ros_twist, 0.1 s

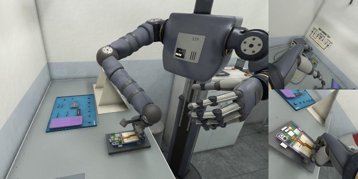R 357 -54 28, -7 2 -100, -44 -90 1, 0, tips 17 36 106, 19 55 108, 7 43 70, -10 41 62, -21 40 56. L 470 201 385, 35 -88 -32, -93 -37 -1, 96, tips 15 12 123, 21 -106 124, 4 -106 125, -13 -107 122, -28 -104 102. Base. Camera 805 311 555, -67 -60 -45, -69 73 5

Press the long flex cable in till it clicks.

right_twist: {linear: {x: 0.014, y: -0.007, z: -0.003}, angular: {x: 0.00, y: 0.00, z: 0.00}}
right_gripper: {position: 0.004}
right_thumb: {thumb_x: 0.000, thumb_y: 0.000, thumb_z: 0.000}
right_index: {index_x: 0.000, index_y: 0.000, index_z: 0.000}
right_middle: {middle_x: -0.010, middle_y: 0.000, middle_z: 0.008}
right_ring: {ring_x: 0.000, ring_y: -0.011, ring_z: 0.008}
right_little: {little_x: 0.000, little_y: 0.000, little_z: 0.000}
left_twist: {linear: {x: 0.000, y: 0.000, z: 0.000}, angular: {x: 0.00, y: 0.00, z: 0.00}}
left_gripper: {position: 0.096}
left_thumb: {thumb_x: 0.000, thumb_y: 0.000, thumb_z: 0.000}
left_index: {index_x: 0.000, index_y: 0.000, index_z: 0.000}
left_middle: {middle_x: 0.000, middle_y: 0.000, middle_z: 0.000}
left_ring: {ring_x: 0.000, ring_y: 0.000, ring_z: 0.000}
left_little: {little_x: 0.000, little_y: 0.000, little_z: 0.000}
cmd_vel: {linear: {x: 0.000, y: 0.000}, angular: {z: 0.00}}
